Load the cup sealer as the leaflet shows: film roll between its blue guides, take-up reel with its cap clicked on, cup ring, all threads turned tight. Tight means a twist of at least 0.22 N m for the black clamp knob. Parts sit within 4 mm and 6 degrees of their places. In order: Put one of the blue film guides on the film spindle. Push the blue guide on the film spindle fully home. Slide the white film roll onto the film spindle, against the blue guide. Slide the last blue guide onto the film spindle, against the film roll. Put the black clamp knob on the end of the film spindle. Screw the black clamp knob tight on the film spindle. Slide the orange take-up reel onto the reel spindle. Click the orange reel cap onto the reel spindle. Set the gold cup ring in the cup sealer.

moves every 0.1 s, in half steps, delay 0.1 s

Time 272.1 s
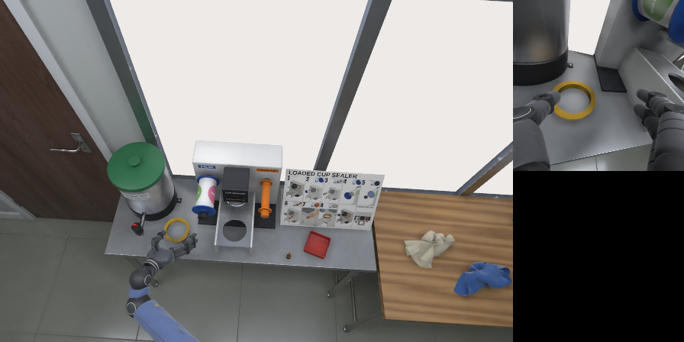C560 R423867381534551579594477475130t500423676i515575678m485575678e483820243

R466532511495496520500e492516471
R484518510498496512500e497508479
R493506505
R498500500
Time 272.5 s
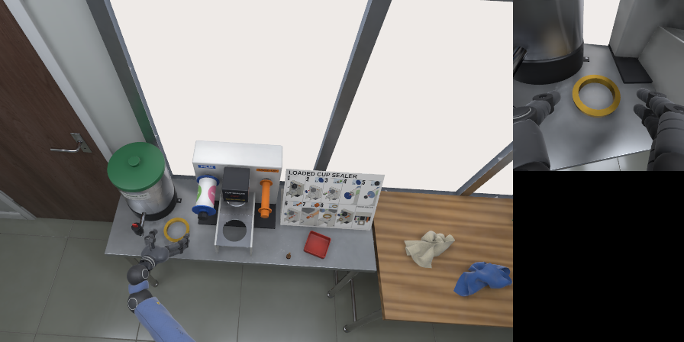C560 R414875384525558578597490477130t500423676i515575678m485575678e479824239

hold
hold
R501502506
R504510517
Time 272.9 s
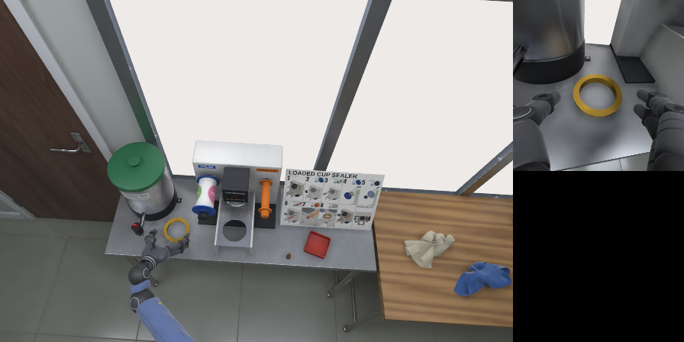C560 R414875384524558578597491477130t500423676i515575678m485575678e479824238

R506518527
R509522534
R510524532e490502511
R506518527
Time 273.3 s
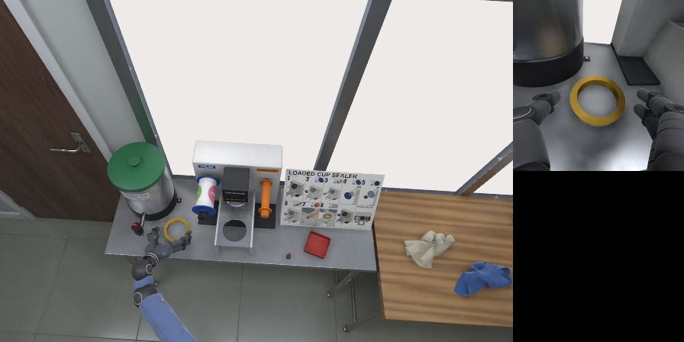C560 R416879390524558578597491477130t500423676i515575678m485575678e477825239

R505510519
R503506508
R500500502
hold
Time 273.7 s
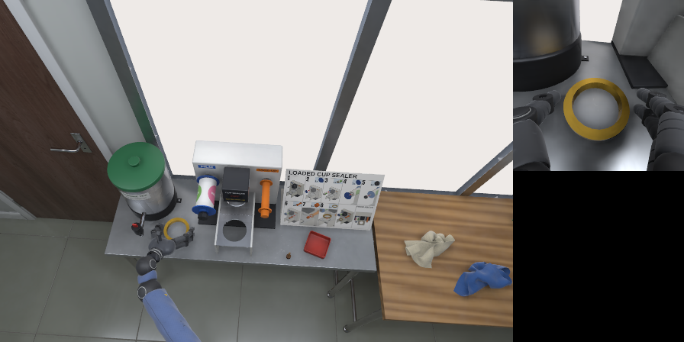C560 R418883394524558578597491477130t500423676i515575678m485575678e475826241

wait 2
Rt500509500i500491500m500491500
Rt500513500i500488500m500488500
Ri500488500m500488500
Rt500507500i500488500m500488500
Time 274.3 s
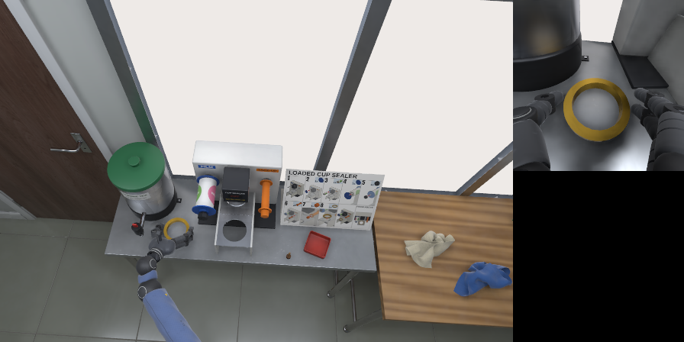C560 R418883394524558578597491477116t500430677i515569678m485568678e475826241

Rt500493500i500499500m500499500
Rt500498501i500498501m500496501
Rt500506502i500496501m500493501
Rt500516501i500488500m500486500
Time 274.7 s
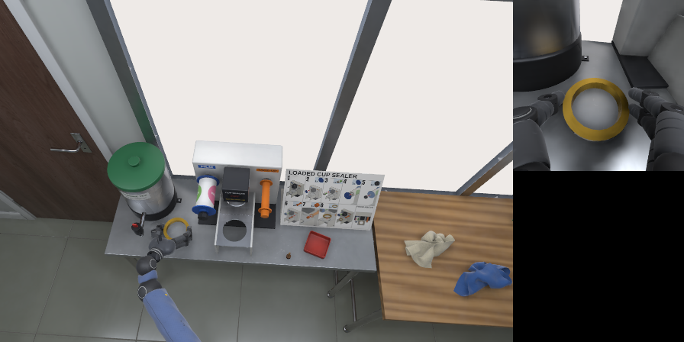C560 R418883394524558578597491477111t500429677i515562678m485564678e475826241

hold
Rt500514500i500491500m500484500
Rt500513500i500494500m500481500
Rt500513500i500495500m500479500
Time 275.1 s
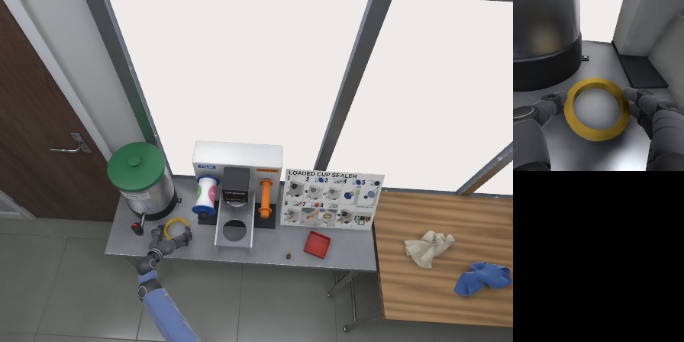C560 R418883394524558578597491477100t500435677i515550678m485564678e475826241

R498494498
R498486498
R501472494
R506456485e525488492
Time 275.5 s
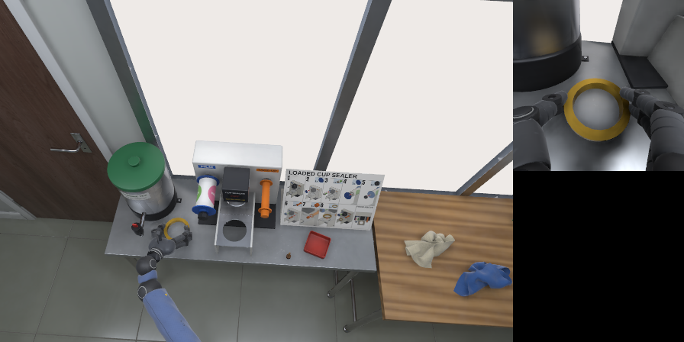C560 R418882394524558578597491478097t500435677i515546678m485564678e475826241

R516442470502498500500e544482478
R526426457504494503500e560476460
R536420447504494503500e570470447
R542418443504494503500e575462444
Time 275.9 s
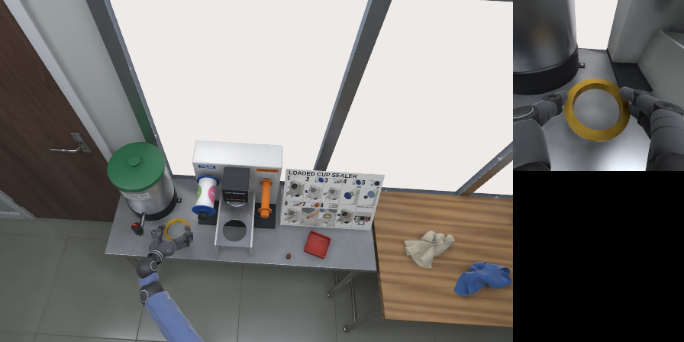C560 R421871389522557579597492479097t500435677i515546678m485564678e484822236

R548422444502494502500e575456440
R556426447502494500500e578450434
R566430451504494501500e580442435
R571434456504494503500e584434435
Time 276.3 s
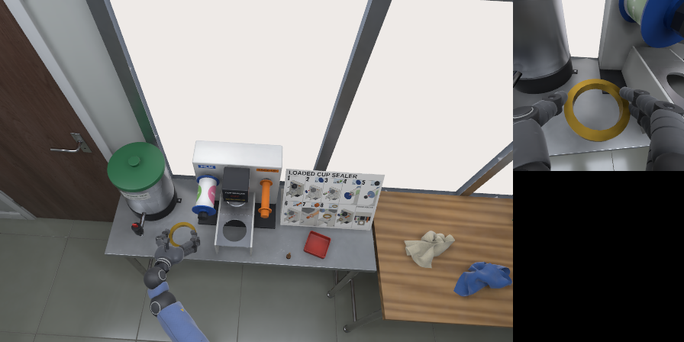C560 R432855377517556581598494483097t500435677i515546678m485564678e500813224

R580442463502494502500e586422438
R589452470500494500500e583414445
R595462483500494500500e577410456
R600472496e569410468
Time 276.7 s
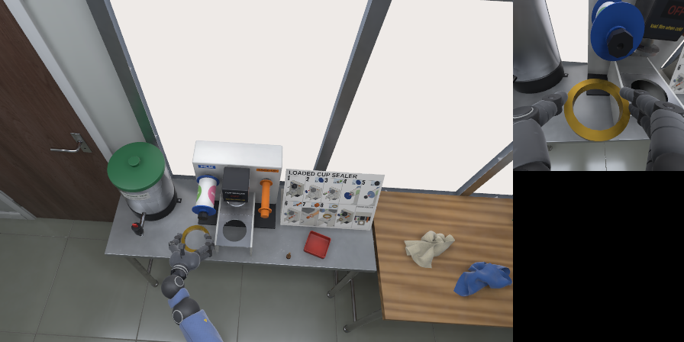C560 R449843369513555582599495487097t500435677i515546678m485564678e517797211

R600484510500496500500e555420482
R598494524498496498500e541438496
R589504539497498495500e523462511
R577506554495502495500e506486527
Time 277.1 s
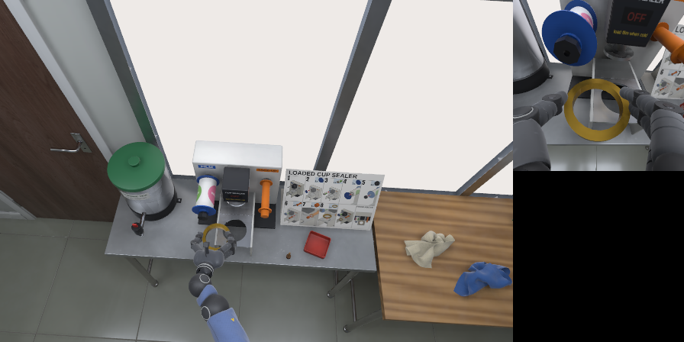C560 R470840371511555583599494491097t500435677i515546678m485564678e529782207

R559508553495502495500e497502532
R536506542496502497500e494508529
R519500525498502498500
R505496509
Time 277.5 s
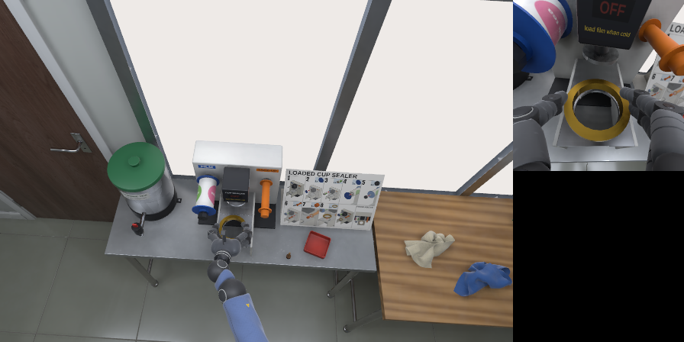C560 R484843382513557581599492490097t500435677i515546678m485564678e529781213

hold
hold
hold
R498502500
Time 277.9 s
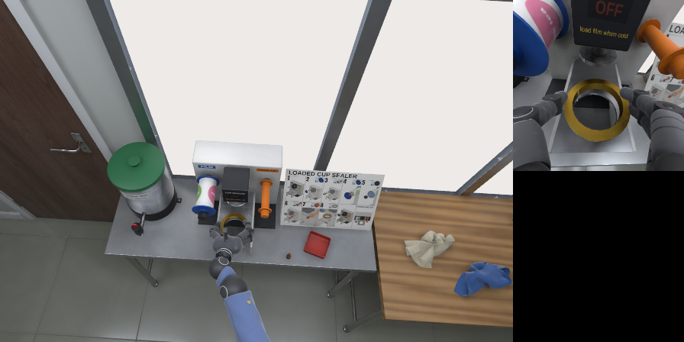C560 R485843384514557581599491490097t500435677i515546678m485564678e529781214

R498508500
R496514497502500500500
R496520497504500501500
R496520497
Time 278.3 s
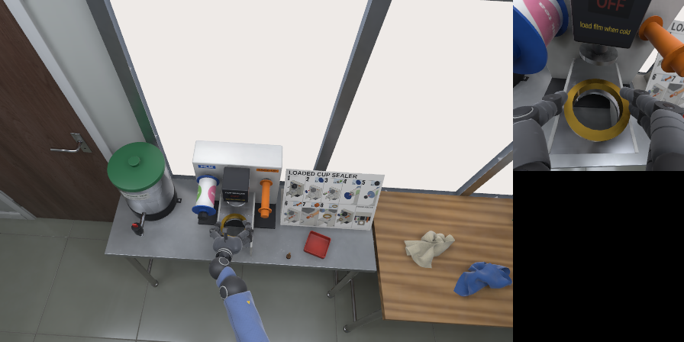C560 R485845384514557581599491490097t500435677i515546678m485564678e528783214

R498516498502500500500
R498514498
R498514498
R498510498
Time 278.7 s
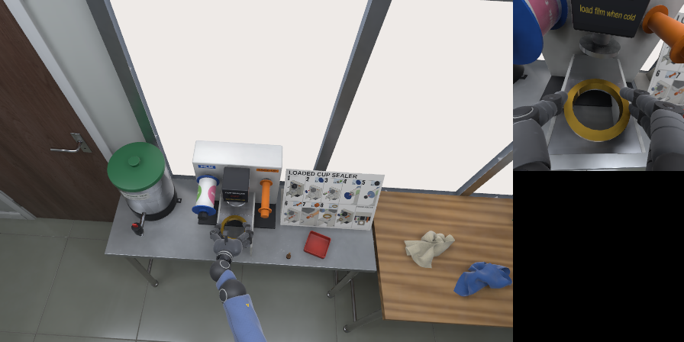C560 R485850384513556582599492490097t500435677i515546678m485564678e526785213

R498506498
hold
hold
hold
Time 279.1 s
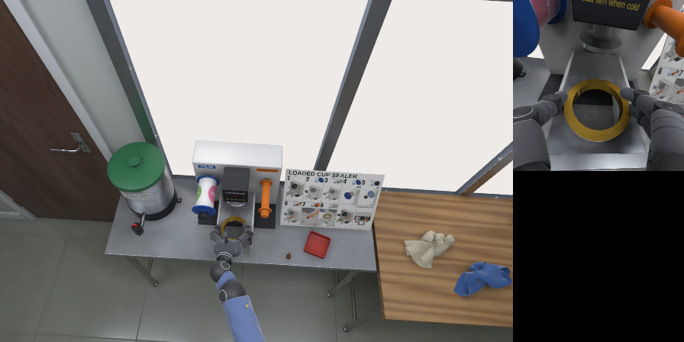C560 R485852384513556582599492490097t500435677i515546678m485564678e525787213

R498496498500500502500t500506500m500490500
Rt500499500m500500501
Rt500499500i500502500m500502500
Rt500498500i500503500m500503500
Rt500496500i500505500m500503500
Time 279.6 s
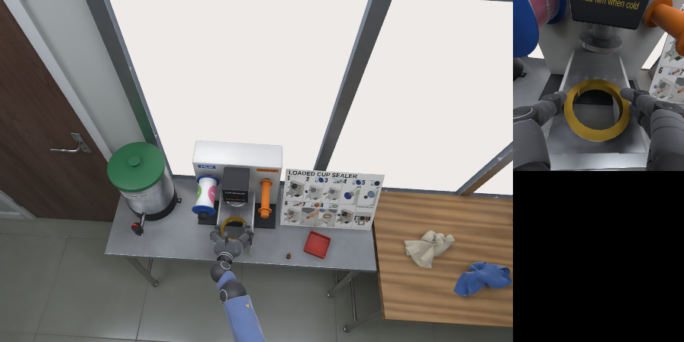C560 R485852384513556582599493490099t500433677i515546678m485565678e525786213

R496496497t500493500i500512500m500507500
R495490489t500487500i500526500m500516500
R495484479500500498500t500491500i500524500
R494472461i500517499m500506499e523466479
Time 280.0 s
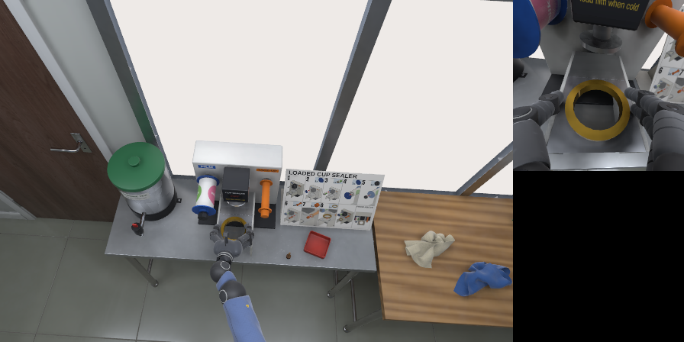C560 R485851383513556582599493490117t500426677i515559679m485573678e526786212

R490462444m500497500
R492456430498498500500t500501500m500495500
R493458418498498502500t500502500
R494456412e547408454
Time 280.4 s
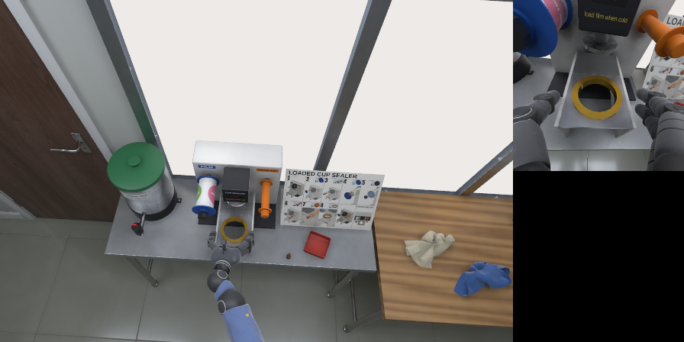C560 R484845372513557581599492490132t500422677i515575678m485577678e532777206

R495456408
R496452413
R495452422
R496458443502502498500
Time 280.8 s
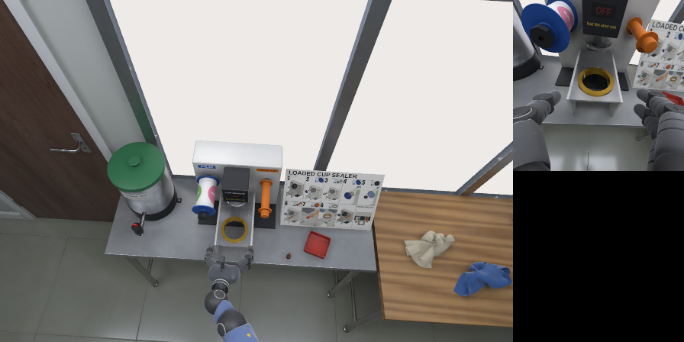C560 R483836353512557581599493490130t500423677i515575678m485576678e541756196

R497470463
R499482482
hold
hold
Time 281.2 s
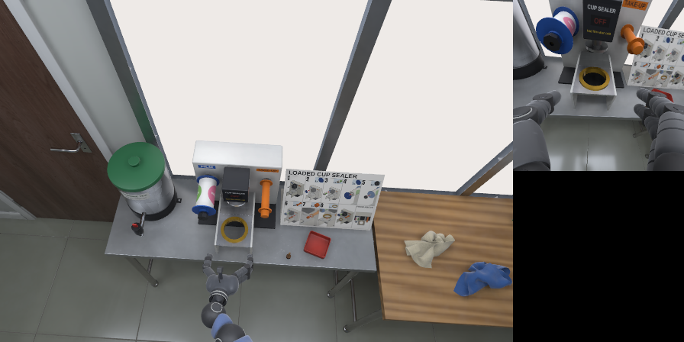C560 R483829345513556582599492490130t500423677i515575678m485576678e545743195

hold
hold
hold
hold
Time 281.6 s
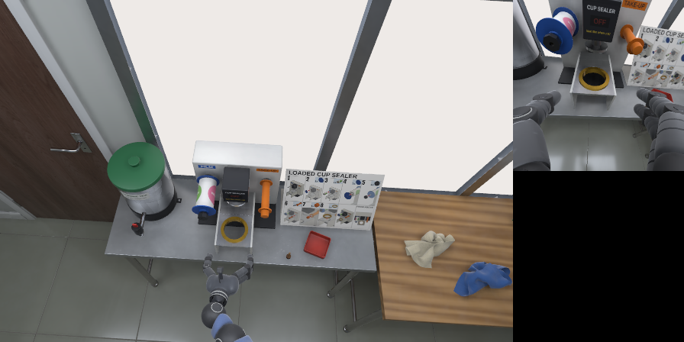C560 R483829345513556582599492489130t500423677i515575678m485576678e545743194

hold
hold
hold
hold
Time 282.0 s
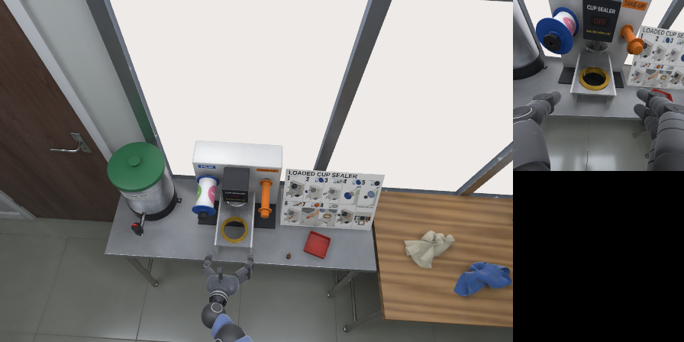C560 R483829345513556582599492489130t500423677i515575678m485576678e545743194

done
